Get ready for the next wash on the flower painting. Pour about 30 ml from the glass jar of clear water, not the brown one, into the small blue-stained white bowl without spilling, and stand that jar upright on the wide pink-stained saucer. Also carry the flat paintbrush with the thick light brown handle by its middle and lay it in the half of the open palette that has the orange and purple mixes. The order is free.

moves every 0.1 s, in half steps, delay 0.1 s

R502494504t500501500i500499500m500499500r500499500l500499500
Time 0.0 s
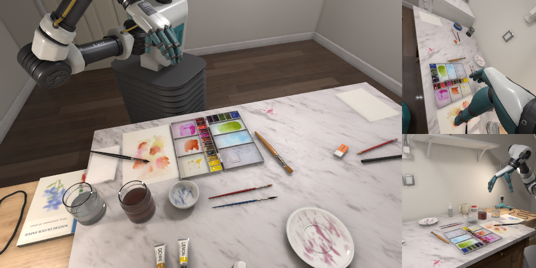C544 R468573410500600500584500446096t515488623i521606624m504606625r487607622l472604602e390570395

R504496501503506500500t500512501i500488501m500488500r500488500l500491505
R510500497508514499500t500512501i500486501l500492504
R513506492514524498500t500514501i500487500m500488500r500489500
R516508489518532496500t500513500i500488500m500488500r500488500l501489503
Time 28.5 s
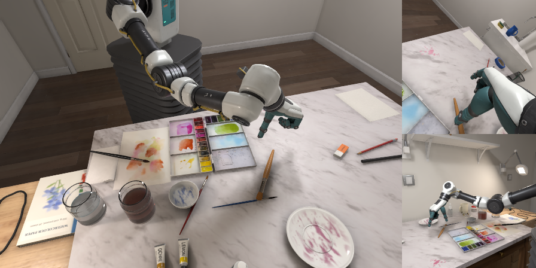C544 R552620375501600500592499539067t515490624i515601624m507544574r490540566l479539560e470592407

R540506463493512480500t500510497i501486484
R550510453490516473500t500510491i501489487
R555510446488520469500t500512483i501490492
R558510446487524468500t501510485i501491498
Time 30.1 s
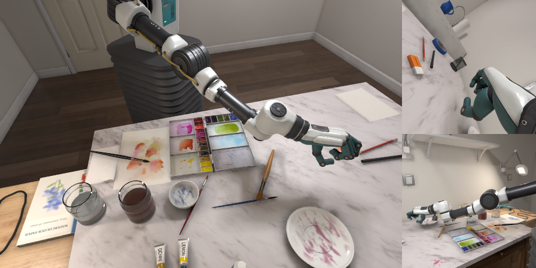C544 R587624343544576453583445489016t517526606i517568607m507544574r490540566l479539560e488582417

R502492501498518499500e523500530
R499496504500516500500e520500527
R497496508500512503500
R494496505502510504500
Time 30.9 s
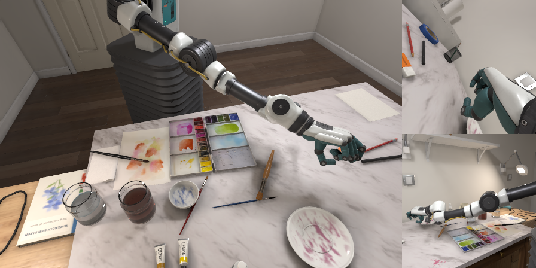C544 R587624342533578446581447473016t517526606i517568607m507544574r490540566l479539560e492583423

R488494499503510502500e506506512
R490500507506506505500e512508521
R489508512508504506500
R490502510506504505500
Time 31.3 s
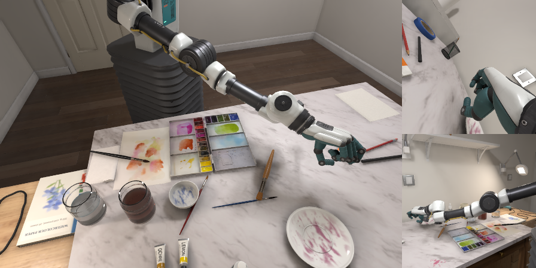C544 R585625341528580447579450466016t517526606i517568607m507544574r490540566l479539560e493584425

R484500505505508506500
R474502505511508508500
R464506505517508510500
R452508507522506514500
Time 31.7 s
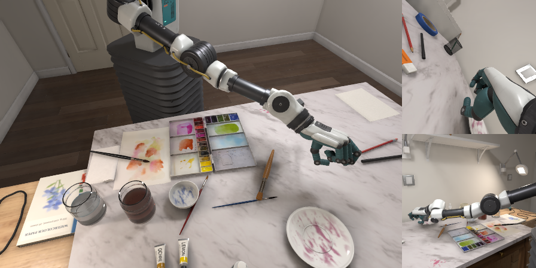C544 R583627342522584450580455460016t517526606i517568607m507544574r490540566l479539560e493587427

R434512511528502516500
R421514516534496518500
R408514519537492518500
R404508521536490515500
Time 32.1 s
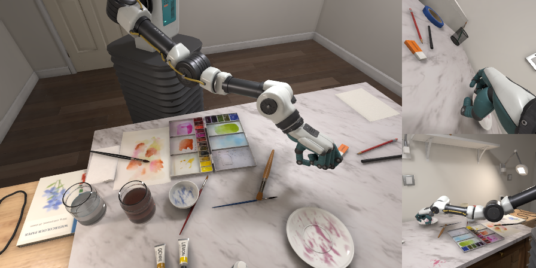C544 R570631345512594467583472452016t517525606i517568607m507544574r490540566l479539560e487596427

R400508523535488514500
R405504524532486514500
R419500522528488513500
R438498516520492510500
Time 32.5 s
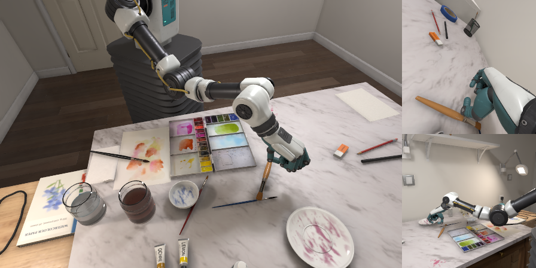C544 R553633349505599488588490454016t517525606i517568607m507544574r490540566l479539560e475605421

R466496509511496506500
hold
hold
hold
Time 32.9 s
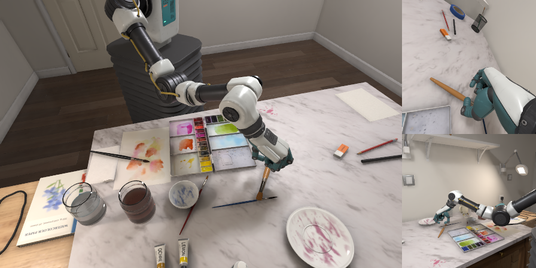C544 R542634352500600500591500459016t517525606i517568607m507544574r490540566l479539560e470606419

hold
hold
R499504502t500501500i500499500
R498512499t500503499i500497499m500500498r500500498l500500498
